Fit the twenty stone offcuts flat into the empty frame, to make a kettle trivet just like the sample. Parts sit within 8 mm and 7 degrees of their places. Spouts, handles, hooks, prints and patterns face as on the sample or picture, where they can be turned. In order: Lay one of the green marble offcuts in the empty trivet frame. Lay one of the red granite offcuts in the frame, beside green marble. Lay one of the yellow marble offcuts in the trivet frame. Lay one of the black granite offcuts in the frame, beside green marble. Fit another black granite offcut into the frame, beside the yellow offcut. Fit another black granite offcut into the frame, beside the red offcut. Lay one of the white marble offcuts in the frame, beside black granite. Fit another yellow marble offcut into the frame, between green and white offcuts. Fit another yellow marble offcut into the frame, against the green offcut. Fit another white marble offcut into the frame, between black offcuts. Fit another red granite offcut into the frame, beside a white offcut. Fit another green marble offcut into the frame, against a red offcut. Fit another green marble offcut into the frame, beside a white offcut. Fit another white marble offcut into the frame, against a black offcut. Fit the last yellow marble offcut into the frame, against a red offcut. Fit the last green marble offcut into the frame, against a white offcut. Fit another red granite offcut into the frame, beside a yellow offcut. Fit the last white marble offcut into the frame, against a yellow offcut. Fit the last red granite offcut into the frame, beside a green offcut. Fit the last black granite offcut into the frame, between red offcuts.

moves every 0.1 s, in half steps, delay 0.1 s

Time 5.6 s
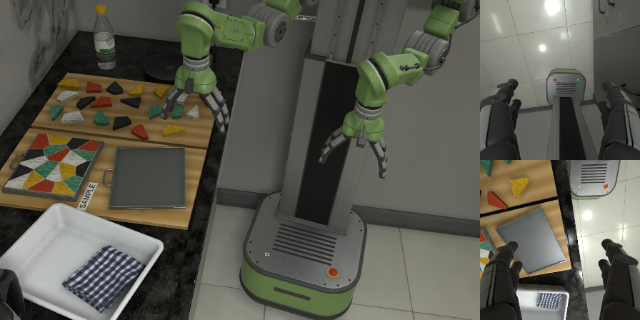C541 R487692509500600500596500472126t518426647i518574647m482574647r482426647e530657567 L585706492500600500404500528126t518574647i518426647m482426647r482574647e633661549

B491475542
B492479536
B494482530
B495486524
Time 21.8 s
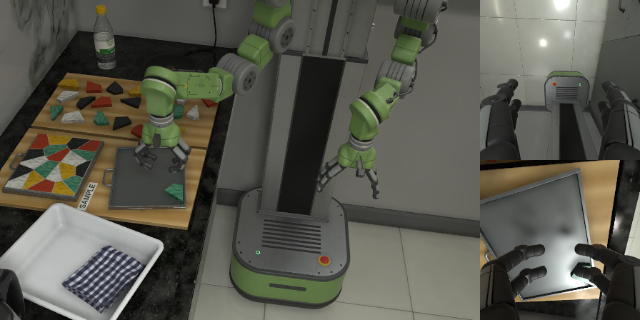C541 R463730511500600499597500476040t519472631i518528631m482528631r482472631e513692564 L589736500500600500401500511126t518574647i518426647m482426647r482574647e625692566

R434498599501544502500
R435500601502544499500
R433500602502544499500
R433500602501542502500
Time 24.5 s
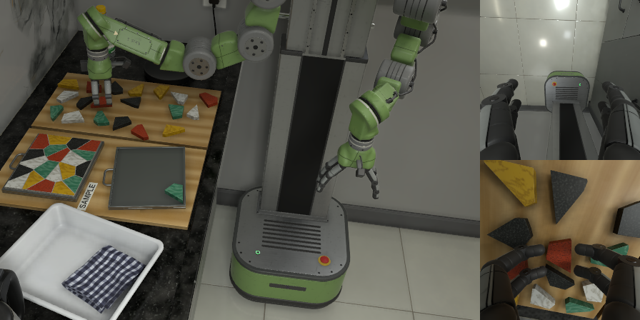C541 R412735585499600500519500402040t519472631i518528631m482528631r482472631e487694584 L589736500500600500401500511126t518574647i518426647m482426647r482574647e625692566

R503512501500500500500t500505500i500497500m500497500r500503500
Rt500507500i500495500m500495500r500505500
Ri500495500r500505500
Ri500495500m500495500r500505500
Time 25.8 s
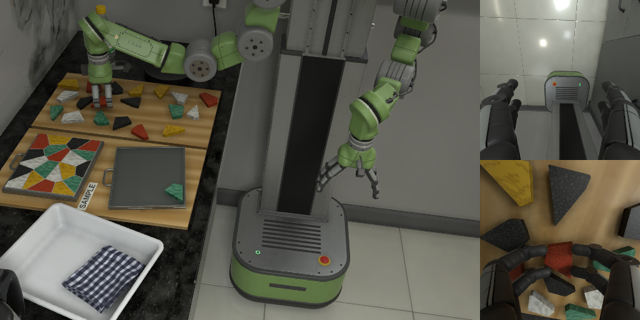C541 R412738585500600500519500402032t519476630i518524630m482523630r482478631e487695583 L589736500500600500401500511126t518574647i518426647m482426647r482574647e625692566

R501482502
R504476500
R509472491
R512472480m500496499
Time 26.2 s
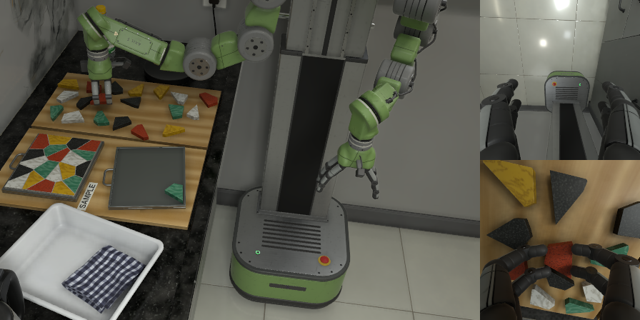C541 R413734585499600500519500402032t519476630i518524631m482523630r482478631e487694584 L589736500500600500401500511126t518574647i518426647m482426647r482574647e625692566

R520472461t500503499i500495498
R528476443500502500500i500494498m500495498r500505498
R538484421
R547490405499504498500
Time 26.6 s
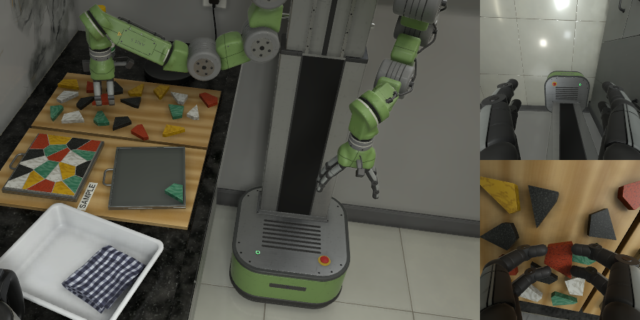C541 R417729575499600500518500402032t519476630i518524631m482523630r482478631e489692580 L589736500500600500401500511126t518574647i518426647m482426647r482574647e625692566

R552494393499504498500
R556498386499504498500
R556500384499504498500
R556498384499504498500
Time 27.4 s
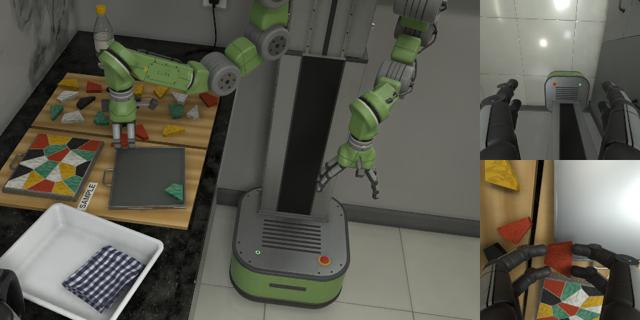C541 R440729525499600501512501401032t519476630i518523631m482523630r482478631e501694565 L589736500500600500401500511126t518574647i518426647m482426647r482574647e625692566

R555496385497504499500
R556496386497504499500
R553496395497504499500
R547498407
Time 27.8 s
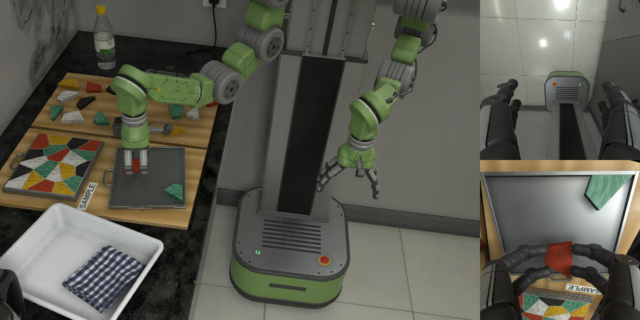C541 R452729500500600501509501400032t519476630i518523631m482523630r482478631e501694554 L589736500500600500401500511126t518574647i518426647m482426647r482574647e625692566

R536496425498502501500
R528498443498502501500
R518502462
R512508477
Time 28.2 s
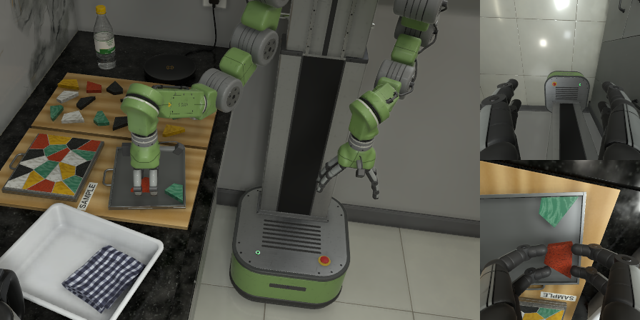C541 R459729485499600501508501400032t519476630i518523631m482523630r482478631e501694544 L589736500500600500401500511126t518574647i518426647m482426647r482574647e625692566

R508510489499500498500i500495498m500496499r500504499
R504510495t500502499i500496499m500497499r500503499
hold
R501500502498500501500
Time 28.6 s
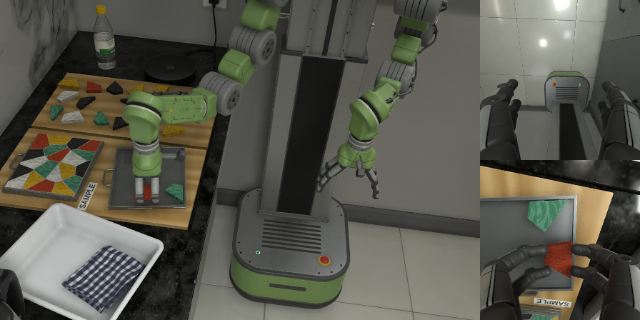C541 R460732482500600501507500400032t519476630i518523631m482523630r482478631e501695542 L589736500500600500401500511126t518574647i518426647m482426647r482574647e625692566

Ri500496498
hold
hold
R501500502500498500500
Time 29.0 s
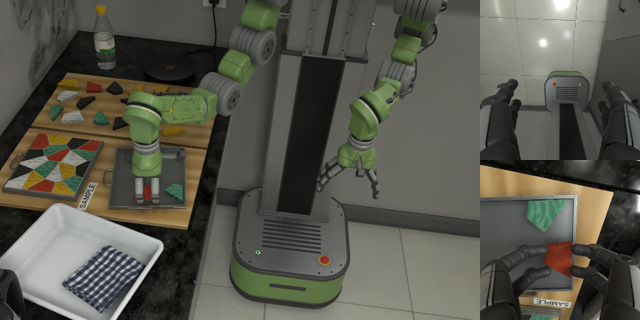C541 R460732482500600500507500400032t519476630i518523631m482523630r482478631e501695542 L589736500500600500401500511126t518574647i518426647m482426647r482574647e625692566

R501504502
R502508503500498500500
R502510503
R501510502
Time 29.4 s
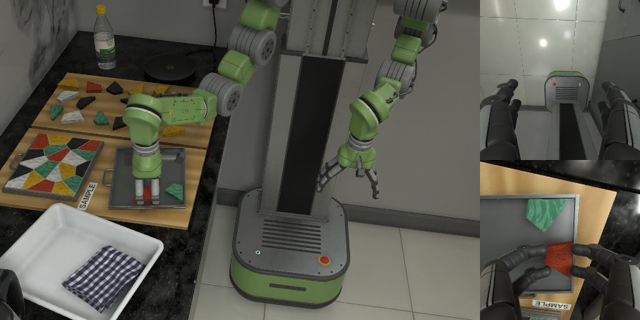C541 R460734483500600500509500400032t519476630i518523631m482523630r482478631e502696542 L589736500500600500401500511126t518574647i518426647m482426647r482574647e625692566

R502512499
R503510498
R502506499i500497499m500498499r500502499
R502502499t500501500i500499500m500499500r500501500
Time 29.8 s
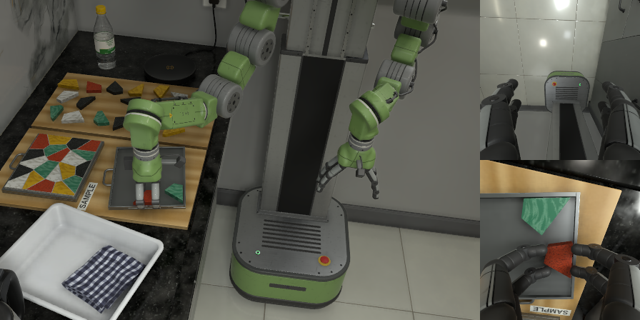C541 R460736482500600500509500400032t519476630i518523631m482523630r482478631e502697542 L589736500500600500401500511126t518574647i518426647m482426647r482574647e625692566

R503502501t500499500i500501500m500501500r500499500
Rt500498500i500502500m500502500r500498500
Rt500497500i500503500m500503500r500497500
Rt500498500r500498500
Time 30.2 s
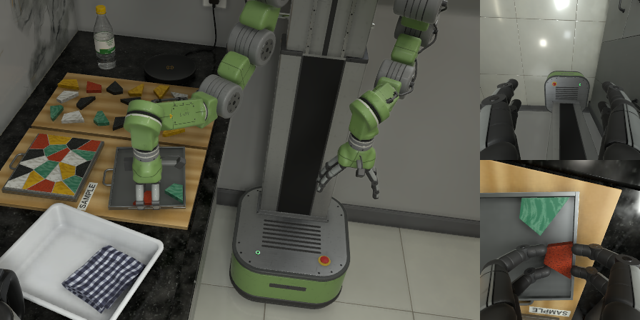C541 R460737482500600500509500400035t519474630i518525630m482524630r482477631e502698542 L589736500500600500401500511126t518574647i518426647m482426647r482574647e625692566

hold
Rt500501500r500498500
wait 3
R501492502
R500486504
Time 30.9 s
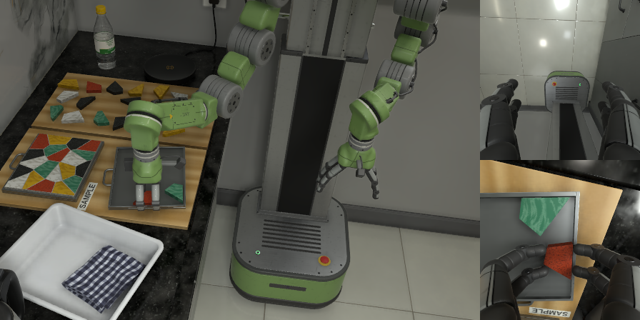C541 R460737482500600500509500400036t519474630i518526631m482526630r482474631e502698542 L589736500500600500401500511126t518574647i518426647m482426647r482574647e625692566

R495480512
R489478522t500498500i500502500m500503500r500497499
R479478537t500496500i500504500m500505500r500496499
R469482554
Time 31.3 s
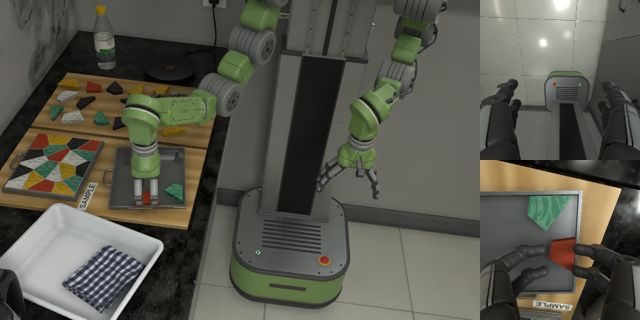C541 R458733484500600500509500400037t519474630i518527631m482526630r482474631e501696543 L589736500500600500401500511126t518574647i518426647m482426647r482574647e625692566

R456484573501502502500
R447486589
R439490600500504500500r500499500
R435494605
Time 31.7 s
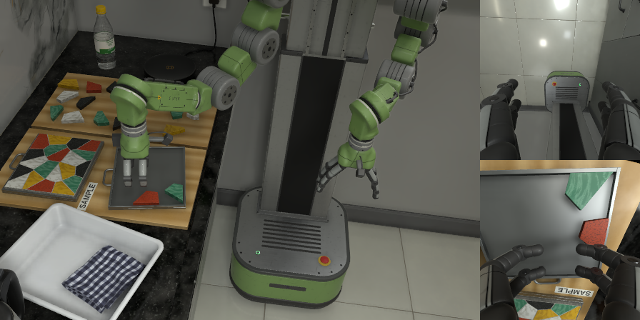C541 R449730499499600500508500400044t519470630i518530631m482530630r482470630e499696551 L589736500500600500401500511126t518574647i518426647m482426647r482574647e625692566

R434498608
R434500608503502501500
R434498608503504501500
R436498607
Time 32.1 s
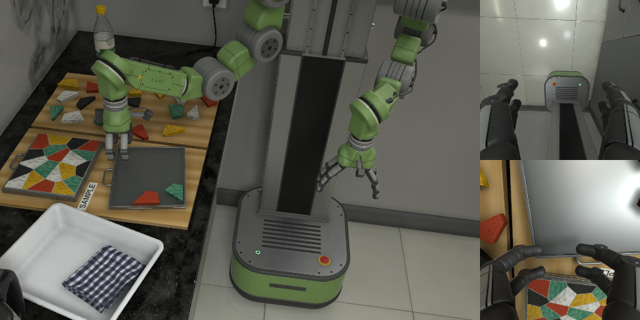C541 R435730522500600499506499400044t519470630i518530631m482530630r482470630e495695561 L589736500500600500401500511126t518574647i518426647m482426647r482574647e625692566

R434498608501504502500
R434498608501504502500
R434498608
R434498608501504502500
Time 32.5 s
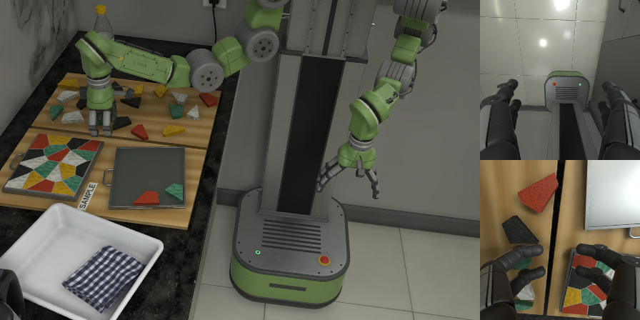C541 R420730545500600500503500400044t519470630i518530631m482530630r482470630e489694569 L589736500500600500401500511126t518574647i518426647m482426647r482574647e625692566

R434498608
R436496607501504502500
R434496608
R434496608501502502500
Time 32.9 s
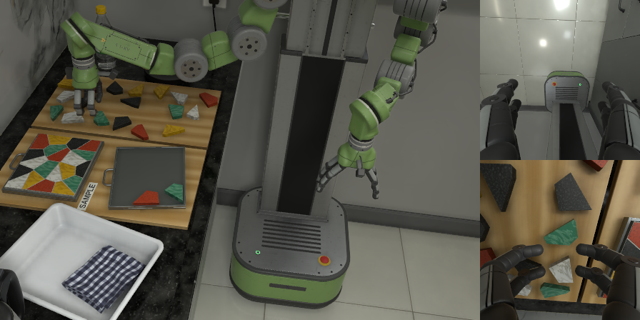C541 R406730568500600500501500400044t519470630i518530631m482530630r482470630e479690577 L589736500500600500401500511126t518574647i518426647m482426647r482574647e625692566

R434498608501504502500
R435498605
R443496594
R451496580501502502500
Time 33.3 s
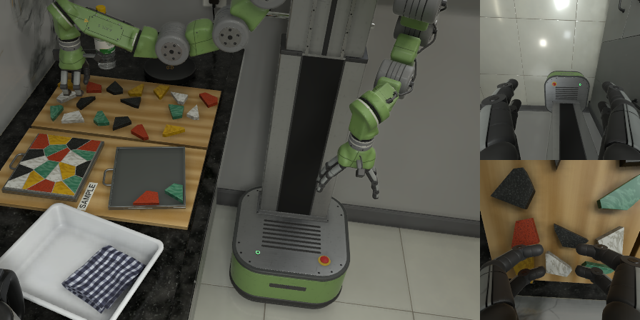C541 R391730591501600500499500400044t519470630i518530631m482530630r482470630e466683587 L589736500500600500401500511126t518574647i518426647m482426647r482574647e625692566

R463502564
R470508549502502503500
R480510530
R488508516
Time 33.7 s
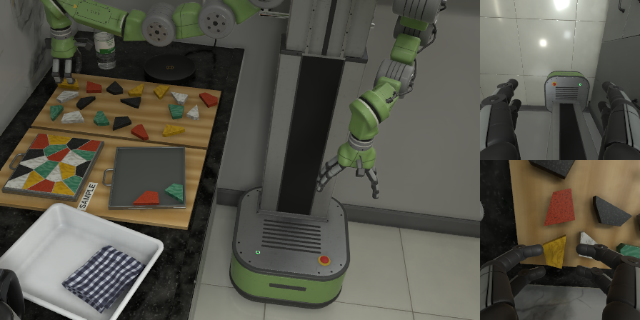C541 R382731606501600500498500400044t519470630i518530631m482530630r482470630e458673594 L589736500500600500401500511126t518574647i518426647m482426647r482574647e625692566

R497506506
hold
hold
hold
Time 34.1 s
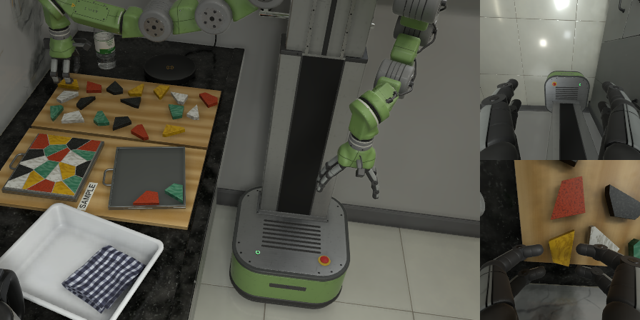C541 R380733609500600500497500400044t519470630i518530631m482530630r482470630e457672595 L589736500500600500401500511126t518574647i518426647m482426647r482574647e625692566

hold
hold
hold
R503498498
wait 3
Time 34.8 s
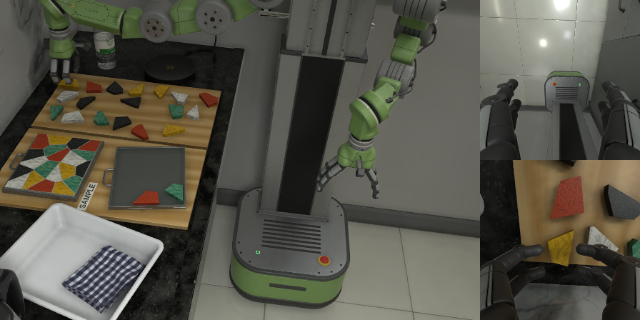C541 R380733608500600500497500400044t519470630i518530631m482530630r482470630e457672595 L589736500500600500401500511126t518574647i518426647m482426647r482574647e625692566

R503504501
R503512501
R502516499
R503518498
R503516501
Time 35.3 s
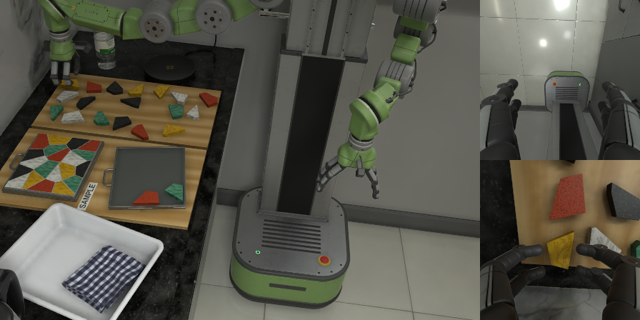C541 R380735608500600500497500400044t519470630i518530631m482530630r482470630e457672595 L589736500500600500401500511126t518574647i518426647m482426647r482574647e625692566

R503510501t500504500i500497500m500497500r500503500
R503504501t500506500i500495500m500495500r500505500
hold
Ri500495500m500495500r500505500
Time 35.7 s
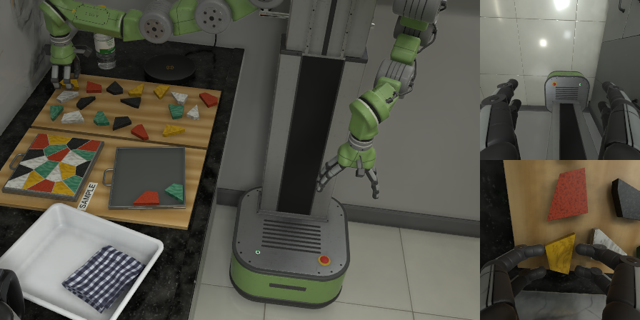C541 R380738608500600500497500400039t519473630i518528631m482529630r482472630e457673595 L589736500500600500401500511126t518574647i518426647m482426647r482574647e625692566

Rt500497500i500499500m500495500r500505500
Rm500495500r500505500
Rm500495500r500505500
Ri500501500m500495500r500505500
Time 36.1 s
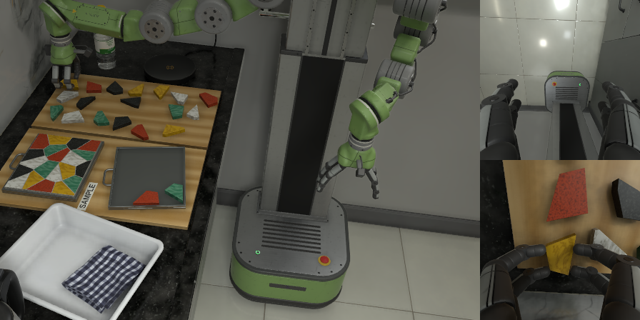C541 R380738608500600500497500400037t519473631i518526631m482523630r482477630e457673595 L589736500500600500401500511126t518574647i518426647m482426647r482574647e625692566

Rm500495500r500499500
Rt500503499i500497499m500498499r500502499
Rt500506499i500494498m500495498r500506498
Ri500494498m500495497r500507497
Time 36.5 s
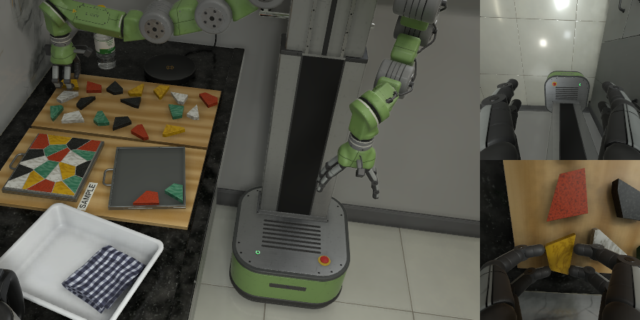C541 R380738608500600500497500400038t519472630i518526631m482520631r482478631e457673595 L589736500500600500401500511126t518574647i518426647m482426647r482574647e625692566

hold
Ri500494498
hold
R503494501
R503488501
R502480499
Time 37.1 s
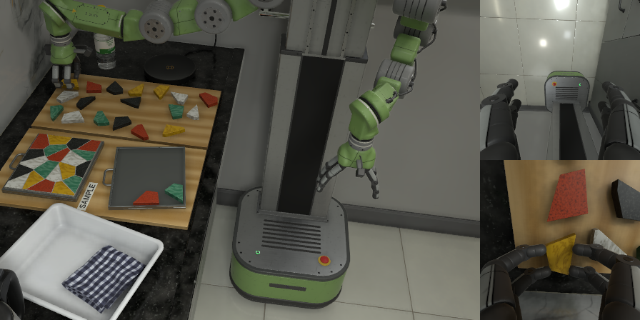C541 R380737608500600500497500400035t519474631i518525630m482521631r482478631e457673595 L589736500500600500401500511126t518574647i518426647m482426647r482574647e625692566

R503476498
R508470493498492501500
R515470487500482500500
R527472474500466500500
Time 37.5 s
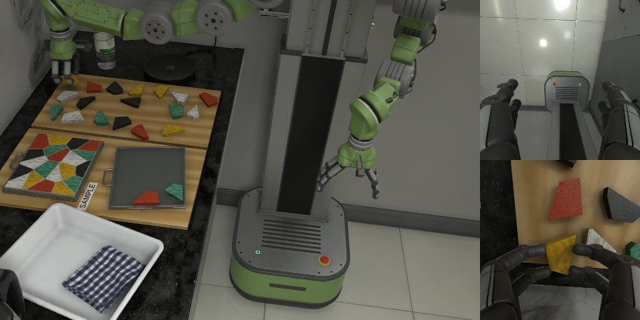C541 R381732607499600500501500400035t519474631i518525630m482521631r482478631e457673595 L589736500500600500401500511126t518574647i518426647m482426647r482574647e625692566

R538478458499452498500
R551484444499434498500
R560490432500420500500
R567496423500410500500
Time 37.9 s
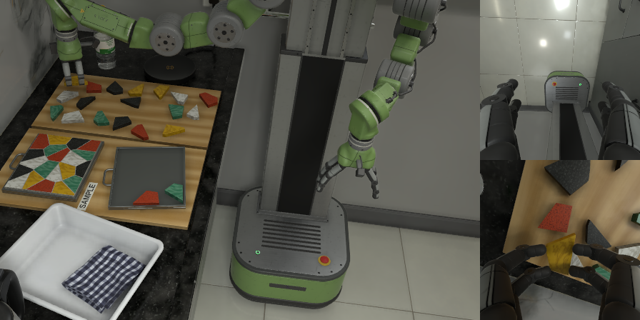C541 R391728595499600500548500412035t519474631i518525630m482521631r482478631e467682588 L589736500500600500401500511126t518574647i518426647m482426647r482574647e625692566

R571498419501402497500
R575498417501400497500
R574500415499400498500
R572500416499400498500
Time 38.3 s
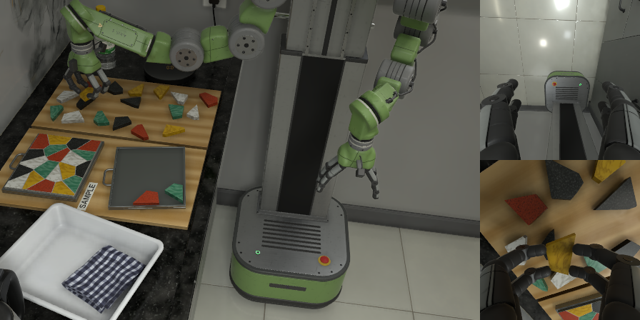C541 R405728579499600500591501458035t519474631i518525630m482521631r482478631e478686582 L589736500500600500401500511126t518574647i518426647m482426647r482574647e625692566

R573500418502398499500
R575500417500398500500
R574500415499400498500
R572498416501400497500
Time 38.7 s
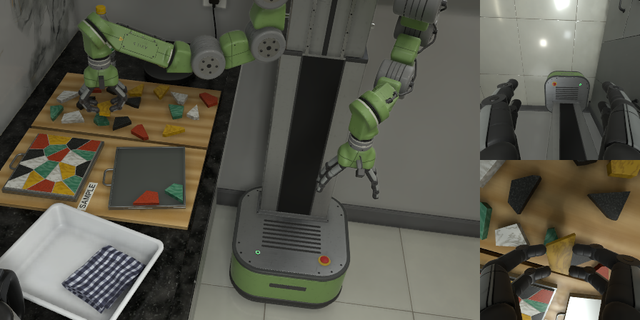C541 R422728559499600500592501540035t519474631i518525630m482521631r482478631e495688575 L589736500500600500401500511126t518574647i518426647m482426647r482574647e625692566

R572498416501400497500
R573500418499400498500
R571500419499402498500
R568500425499410498500
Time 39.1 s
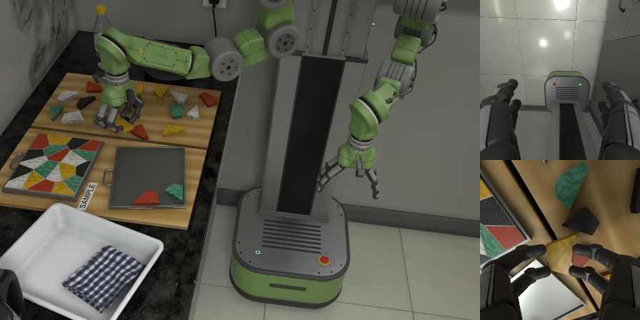C541 R435728543499600500549500587035t519474631i518525630m482521631r482478631e503687572 L589736500500600500401500511126t518574647i518426647m482426647r482574647e625692566

R560498435499420498500
R549498448500436500500
R538500461500450500500
R525506475497466499500t500504498m500495499r500506498
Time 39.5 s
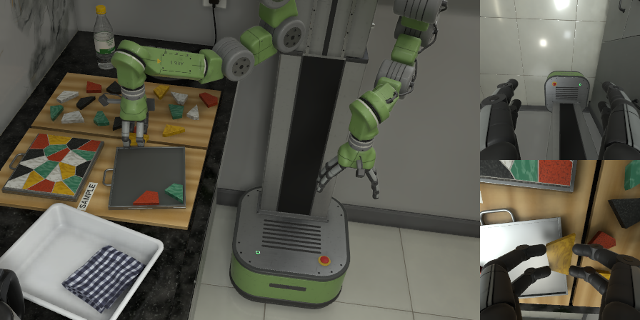C541 R447728529499600501496499600035t519474631i518525630m482521631r482478631e509685570 L589736500500600500401500511126t518574647i518426647m482426647r482574647e625692566

R516510484497480499500
R509510492499490498500
R505508497500494500500
R503506501
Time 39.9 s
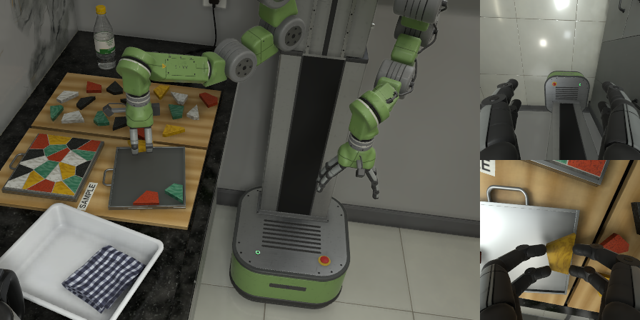C541 R450731526500600500481500598035t519474630i518525631m482521631r482478631e511685569 L589736500500600500401500511126t518574647i518426647m482426647r482574647e625692566

hold
R501500502
hold
hold
hold
